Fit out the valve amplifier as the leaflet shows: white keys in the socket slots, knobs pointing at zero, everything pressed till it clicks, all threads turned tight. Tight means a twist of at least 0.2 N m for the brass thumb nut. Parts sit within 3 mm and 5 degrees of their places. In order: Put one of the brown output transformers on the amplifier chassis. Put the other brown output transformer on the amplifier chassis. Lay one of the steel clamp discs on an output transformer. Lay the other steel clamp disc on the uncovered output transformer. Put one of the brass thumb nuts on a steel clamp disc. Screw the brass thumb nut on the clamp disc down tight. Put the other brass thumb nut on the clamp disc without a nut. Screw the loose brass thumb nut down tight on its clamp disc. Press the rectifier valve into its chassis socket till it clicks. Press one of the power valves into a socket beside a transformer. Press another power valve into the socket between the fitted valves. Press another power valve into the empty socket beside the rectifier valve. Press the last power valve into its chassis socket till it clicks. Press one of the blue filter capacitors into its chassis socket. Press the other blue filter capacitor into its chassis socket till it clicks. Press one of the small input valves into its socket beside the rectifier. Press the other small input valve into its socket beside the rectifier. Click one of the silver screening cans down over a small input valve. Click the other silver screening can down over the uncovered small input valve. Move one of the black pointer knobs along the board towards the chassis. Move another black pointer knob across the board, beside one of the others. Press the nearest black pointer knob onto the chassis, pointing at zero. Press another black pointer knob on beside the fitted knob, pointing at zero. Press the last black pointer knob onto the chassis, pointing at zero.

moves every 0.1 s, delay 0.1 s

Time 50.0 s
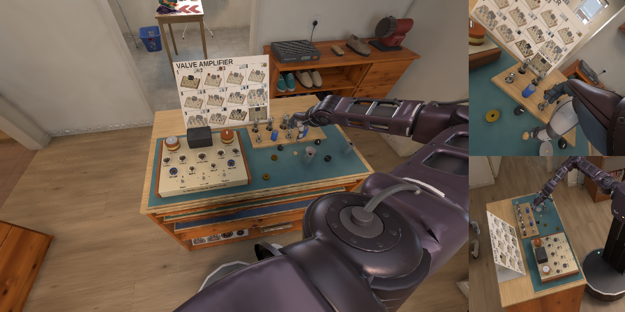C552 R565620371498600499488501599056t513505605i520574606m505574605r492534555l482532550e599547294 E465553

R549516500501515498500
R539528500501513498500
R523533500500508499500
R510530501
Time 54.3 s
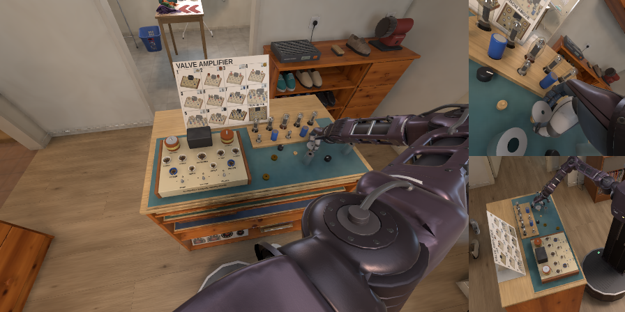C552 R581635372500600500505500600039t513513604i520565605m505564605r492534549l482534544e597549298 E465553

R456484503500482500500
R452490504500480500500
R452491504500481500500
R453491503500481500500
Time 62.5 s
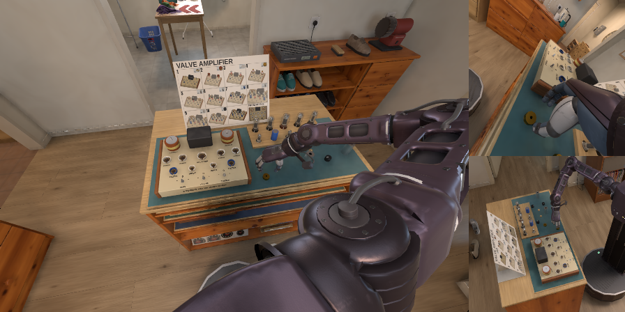C552 R532638339500600500401500510038t513514605i520564605m505565605r492534556l482533550e593553305 E465553

R499525500t500512498i499493499m500493499r500500498l500500498
R499515499t500497500i500501500m500500501r500500501l500500501
Rm500501500
Rt500493501l500500501
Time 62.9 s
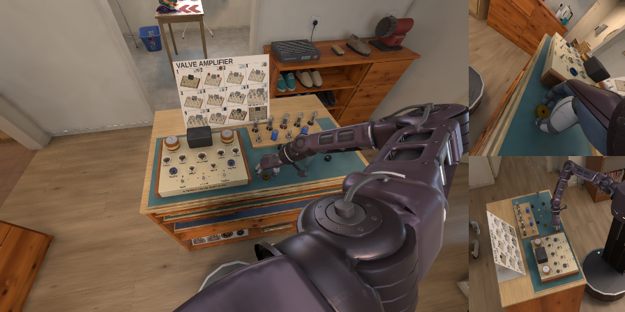C552 R532647339500600500401500510027t513521604i520560605m505560605r492534555l482533550e591556307 E465553

Rt500503500i500495500m500495500
Ri500495500m500495500
Ri500494500m500495500
Rt500504500i500494500m500495500
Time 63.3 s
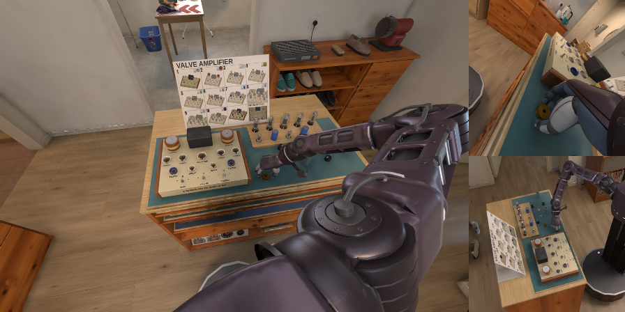C552 R532647339500600500401500510025t513521604i520558605m505558605r492534555l482533550e591556307 E465553

Ri500494500m500495500
Rt500499500i500498500m500499500
Rt500508498i499496498m500497498r500500499l500500499
Rt501517495i499492497m500494497r500500497l500500498
Rt502523492i498489496m500491496l501500498
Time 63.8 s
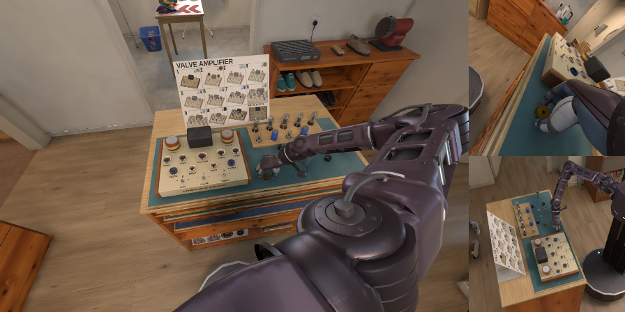C552 R532647339500600500401500510021t513521604i520556605m505555605r492534555l482533550e591556307 E465553

Rl501500498
Rt502521493i498488497m499490496r500500498l501501498
Rr500500498
Rr500500498l500500498
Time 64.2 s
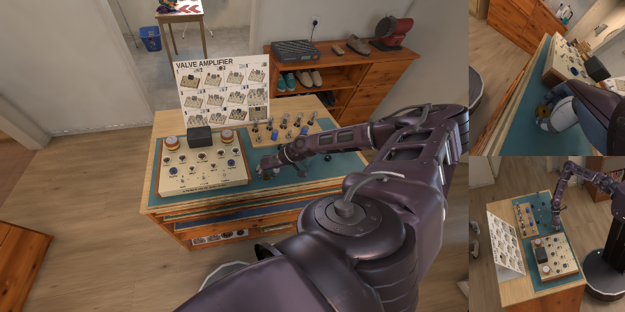C552 R532647339500600500401500510019t513523604i520555605m505555605r492534552l482534547e591556307 E465553

hold
R499491499r500500498l500500498
R499477499
R493463501500501500500
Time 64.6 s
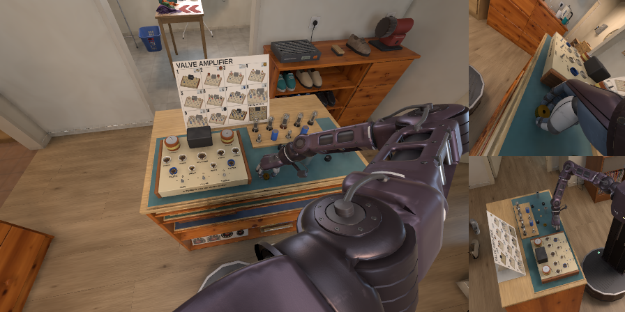C552 R532644339500600500401500510019t513523604i520555606m504554605r492534550l482534545e592554306 E465553

R483455504500502500500r500501498l500501498
R470460509500505500500
R457473514500508500500
R447484517499510500500
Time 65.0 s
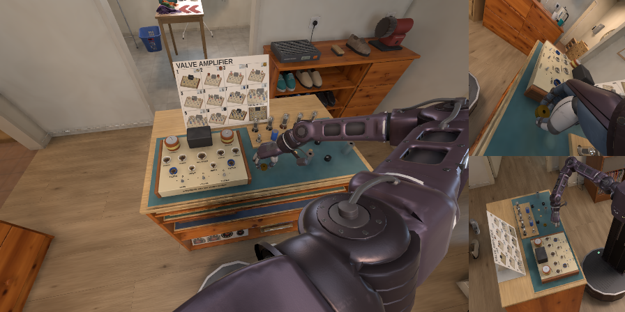C552 R524629342500600501401500515019t513523604i520555606m504554605r492535548l482535543e592553306 E465553

R443488518499511500500r499501499e472515530
R443489517500511500500e468513530
R444489517501510501500e465512529
R445491516501510501500e463512527
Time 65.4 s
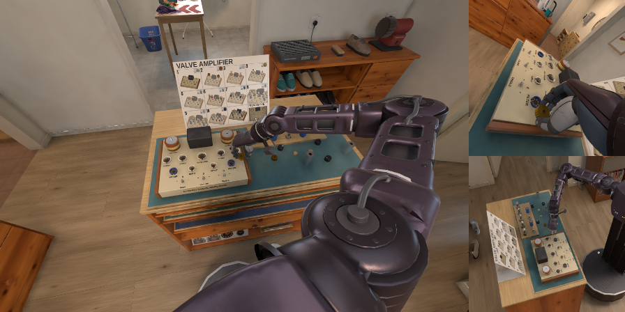C552 R502624349500600500404501529019t513523604i520555606m504554605r491535547l482535543e579559318 E465553

R445490516500511500500
R445490517500511500500
R445490517500511500500
R445490516501510500500
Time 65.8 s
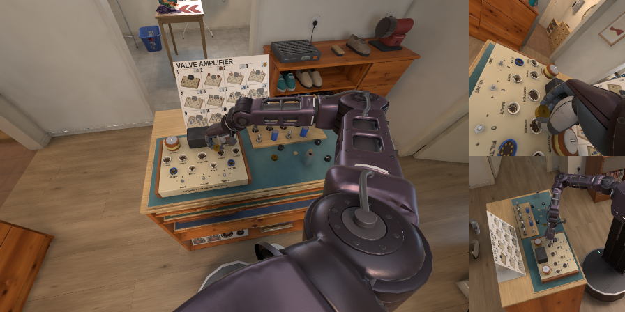C552 R480620357500600500409500543019t513523604i520555606m504554605r491535547l482535543e561563329 E465553

R445490516501510500500
R445490516501511501500
R445490517500511501500e443500509
R448492516500510500500e444498505
